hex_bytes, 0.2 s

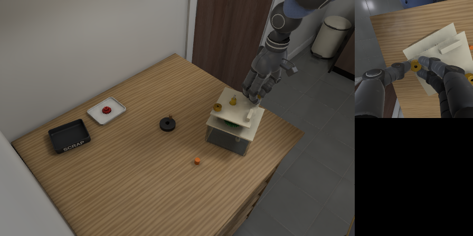R 282 579 632, -1 100 -1, -86 -1 -52, 14, tips 0 -18 176, 15 19 178, -15 18 178. Base. Camera 754, 2 74 67, 100 -3 0

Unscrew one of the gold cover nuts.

7F08047FF7FB7F937EFF7800800800800800800800800800800800800
